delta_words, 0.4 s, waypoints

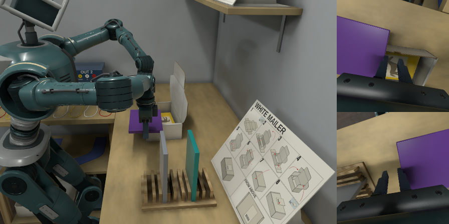R -76 546 924, 0 100 -2, -8 2 100, 24. L -95 546 1157, 0 100 0, -10 0 100, 24. Base. Camera 664, 1 44 90, 100 -2 0

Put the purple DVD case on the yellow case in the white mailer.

R right 28 up 1 away 67 tipaway 1 ccw 2 open 2 L right 21 up 1 away 56 tipnear 1 ccw 2 open 2 B500500500
